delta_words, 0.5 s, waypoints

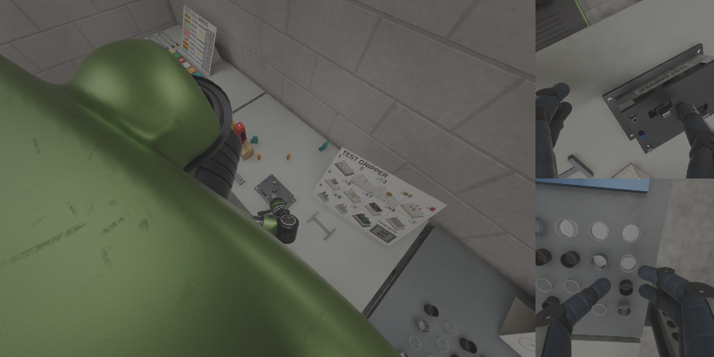R 619 709 -433, 0 100 0, -63 0 -78, 30, tips 0 -24 146, 12 23 146, -12 23 146. L 33 807 232, -7 97 25, -19 -26 95, 121, tips 0 70 147, 12 -68 148, -12 -67 148. Base. Camera 889, 0 90 43, 100 0 0

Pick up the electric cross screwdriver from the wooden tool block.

R right 0 open 1t500500500i500501500m500501500 L right 12 up 20 near 3 tipnear 1 cw 5 close 13t500492499i500507499m500505499 B500500500
